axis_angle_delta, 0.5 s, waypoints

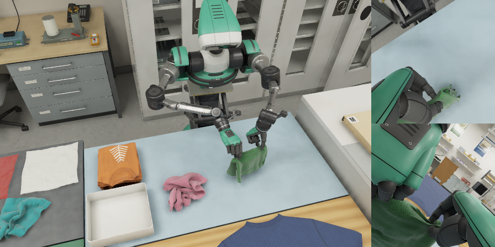R 678 -31 958, 42 13 -90, 87 23 44, 0, tips 10 41 123, 16 58 125, 7 45 63, -10 43 56, -22 42 51. L 644 92 956, 41 12 -90, 86 26 43, 0, tips 19 -38 124, 16 -58 124, 7 -45 62, -10 -43 56, -22 -42 51. Base. Camera 1510 -416 2077, -69 12 -71, 17 98 -1

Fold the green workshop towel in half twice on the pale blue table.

right position: -0.7 -0.3 -0.8; rotation: -0.90 0.26 -0.35 0.7; thumb: 0.8 1.8 -0.7; index: 0.4 -2.2 -0.9; middle: 0.0 0.0 0.1; ring: -0.1 -0.1 0.1; little: 0.0 0.0 0.0
left position: -0.5 -0.1 -0.8; rotation: 0.22 -0.07 0.97 0.6; thumb: -0.1 -1.8 -0.8; index: 0.3 1.8 -0.7; middle: 0.0 0.0 0.0; ring: 0.0 0.0 0.0; little: 0.0 0.0 0.0
base: 0.0 0.0 0.0
